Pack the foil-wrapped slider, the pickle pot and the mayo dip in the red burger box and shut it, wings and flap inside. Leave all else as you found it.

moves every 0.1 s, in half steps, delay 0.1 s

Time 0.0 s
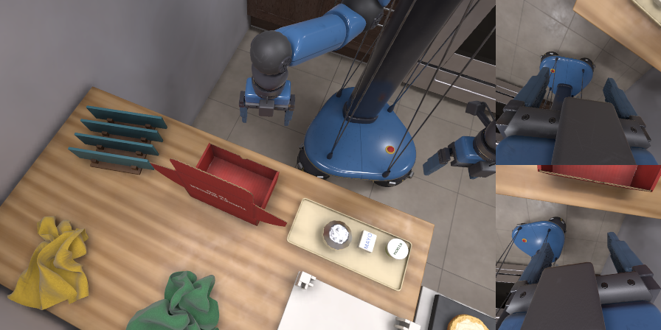C568 R505669347500600500400500509094e561634400 L612672312500600500400500509094e661627374

hold
B501497499
B503489495
B506478489
B508467484
B511458480
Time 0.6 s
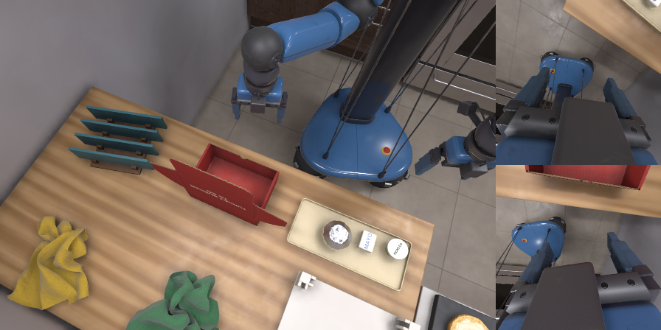C568 R498668349499600500401499512094e555634400 L605671312499600500401499511094e655627373

B513450477
B514444474
B514440472
R501498502 B515439471
B515440471
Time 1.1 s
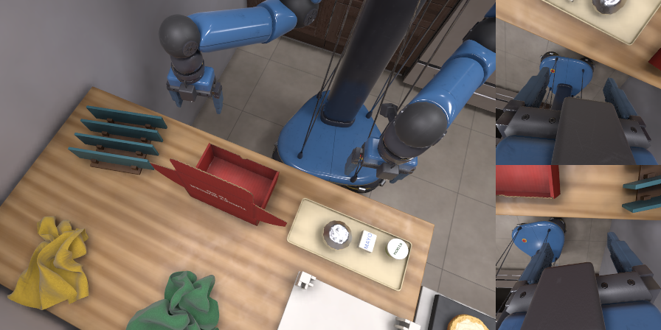C568 R454669360500600500402500522094e516634405 L556672312500600500402500522094e613627367

B514442472
B513446474
B512452477
B510460480
B508468484
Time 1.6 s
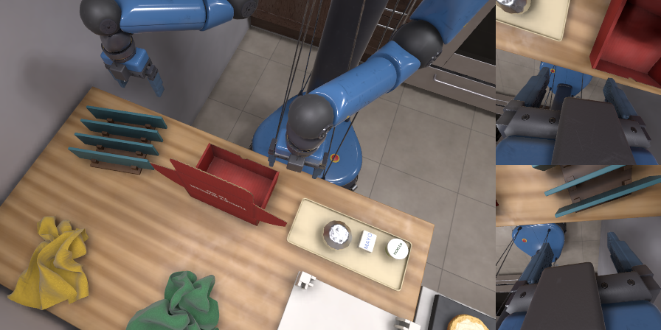C568 R418669374501600500405500531094e485634413 L515672317501600500405501531094e577627366

B506478489
B503489495
hold
hold
hold
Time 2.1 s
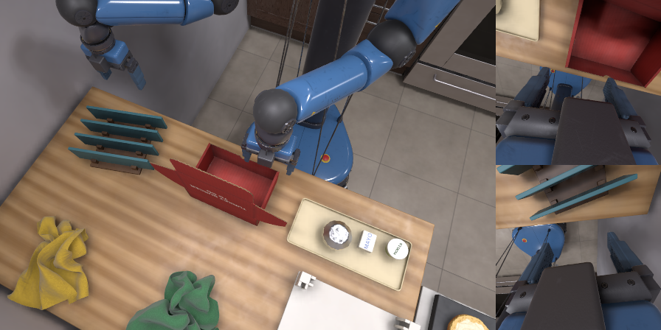C568 R412669378500600500406500533094e479634415 L507672318500600500406500533094e570627366

hold
hold
hold
hold
hold
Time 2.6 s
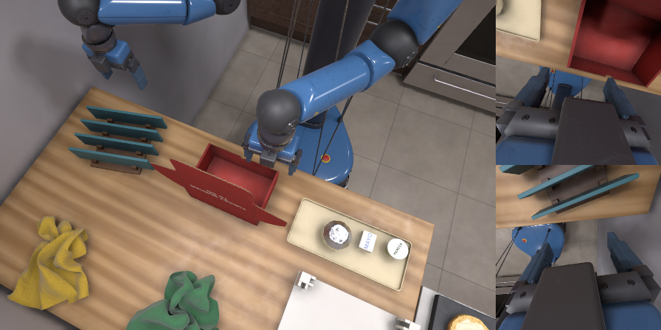C568 R411669378500600500406500533094e479634415 L507672318500600500406500533094e570627366

hold
R506496497499498501460 L506500497500502500492
R511496485494494500460 L519506485497506503500
R519496471487488499460 L534514469494514503500
R528494458482480499460 L551522454493520505500
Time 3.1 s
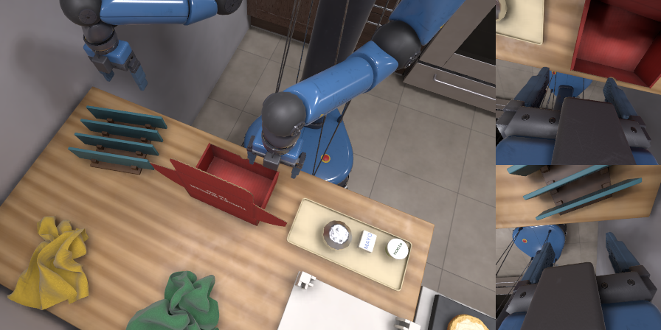C568 R414668374500600495404501528074e480634416 L511673315499600498408499538086e573628366

R538492448476476500460 L562526445492524506500
R542490443473476500460 L568530441490526507500
R542488443473476500460 L570528439490526507500
R540488442473474500460 L568528441490526507500
R540490442473474500460 L567528439489528506500
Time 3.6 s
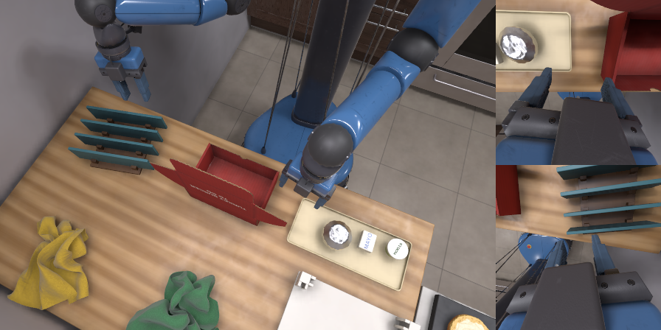C568 R425666359504596472400505504030e485636417 L529681299490599492420497560086e584631366

R539490443474474498470 L567528439489528506500
R540488445474474498500 L566530441490526507500
R540488445473474500500 L563526444490524507500
R540488445475474501500 L557522450490522505500
R540488447476476500500 L544518461492518503500
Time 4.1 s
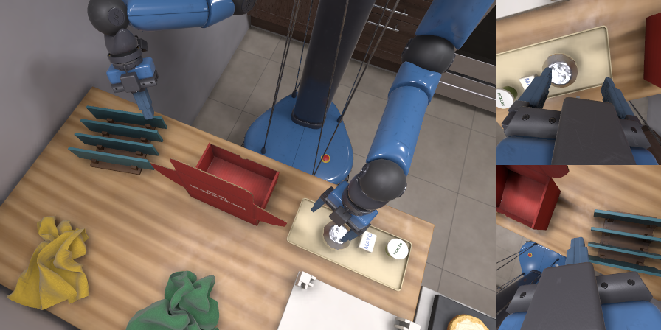C568 R435663345513588454402504481000e488636418 L545688284482597487435498576086e590632364

R536488455477480498500 L531512472494514503500
R527490465482484499500 L516506485
R517494475486488501500
R509496487
hold
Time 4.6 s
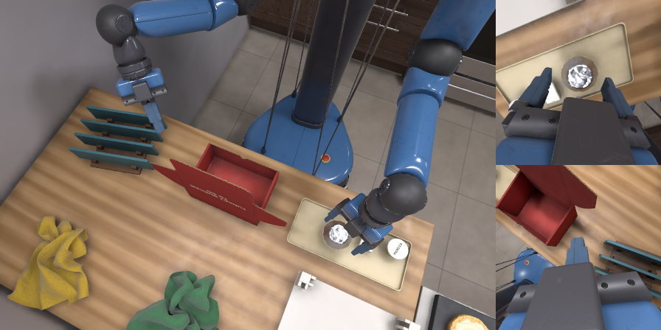C568 R443661335521579442406500465000e489636418 L551691279479597485442500581086e593632362

hold
R501500501500498500500
hold
hold
L497520500499500501500
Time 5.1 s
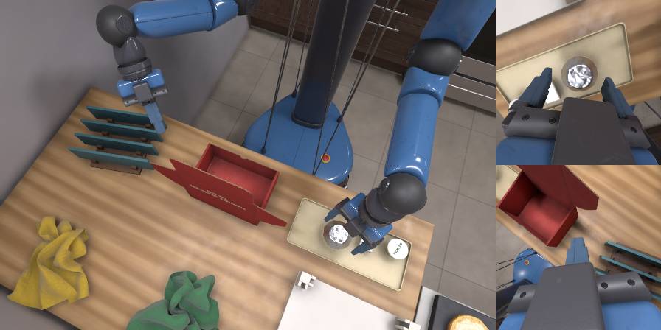C568 R443661335522579443407500464000e489636417 L551691279479597485441500581086e593632362

L494540500
L494546503499500501500
L494538500497502503497
L497530500
L500520500500500500500
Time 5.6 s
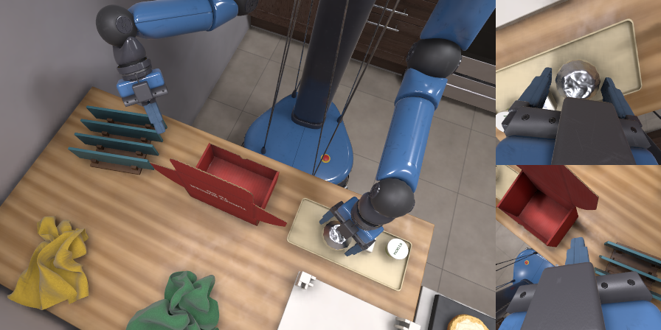C568 R443661335522579443407500464000e489636417 L550701279477596484442500582084e593632362

L499510501500498500497
L499502501
L501500501500500500497
hold
hold
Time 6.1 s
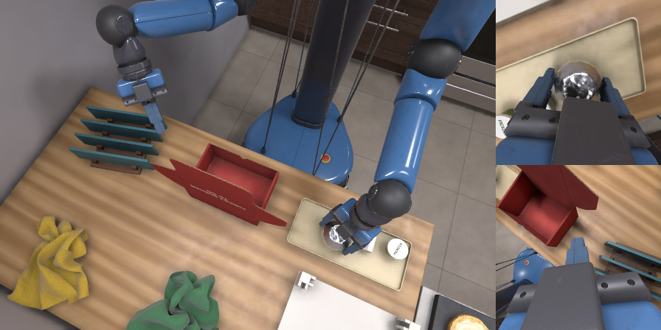C568 R443661335522579443407500464000e489636417 L550702279477596484442500581078e593632362

hold
L500498500500500500497
hold
L500500500500500500497
hold
L500500500500500500497
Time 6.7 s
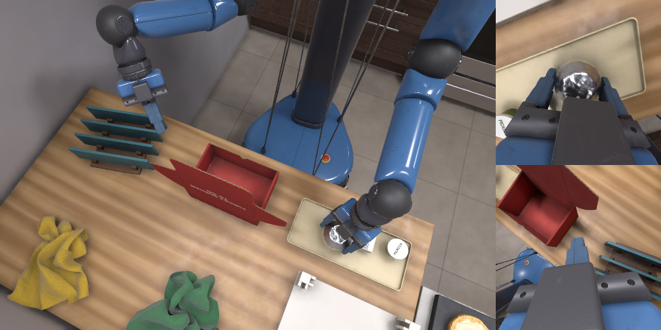C568 R443661335522579442407500464000e489636417 L550702279477596484442500581073e593632362

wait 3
L499500501500500500497
hold
hold
L500496500
L497472503
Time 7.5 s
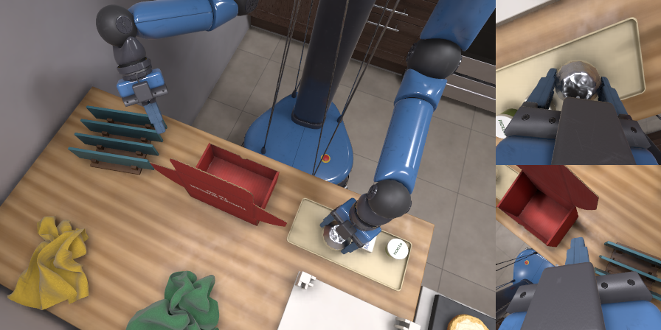C568 R443661335522579443407500464000e489636417 L549702279477596484442500581071e592632362

L489444506
L469430515500490500500
L447430528500480500500
L429446538500472500500
L415462544500468500500
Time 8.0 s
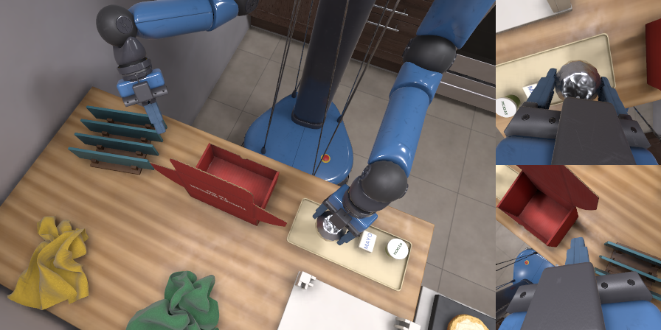C568 R443661335522579443407500464000e489636417 L539686285480596481431500573071e590633366

L409470549500466500500
L409472549501468501500
L409478549501472501500
L409482552500476500500
L409490555500482500500
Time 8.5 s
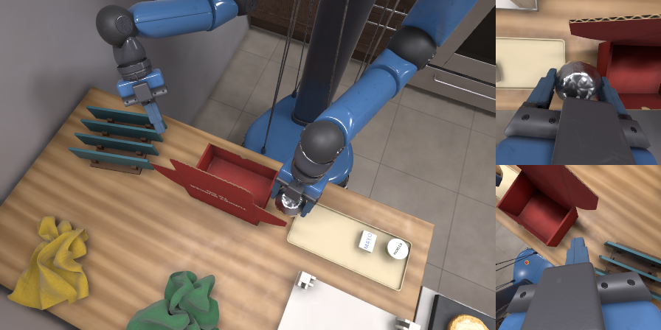C568 R443661335522579443407500464000e489636417 L514680299486596476414500551071e579631368

L407496556501490501500
L407498556501492501500
L410500556500492500500
L413502556499494501500
L420500551499494501500
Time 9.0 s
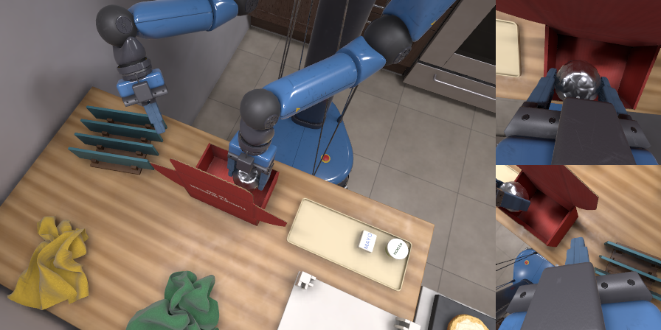C568 R443661335522579443407500464000e489636417 L488680314488596475410500543071e564625369

L435500541501496501500
L454500529501498501500
L478500515
hold
hold
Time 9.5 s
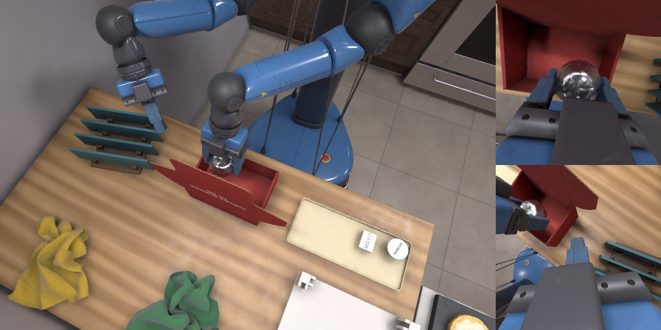C568 R443661335522579443407500464000e489636417 L478680321488596475409500541071e557621370

hold
hold
L500522500
L499548499
L500564497
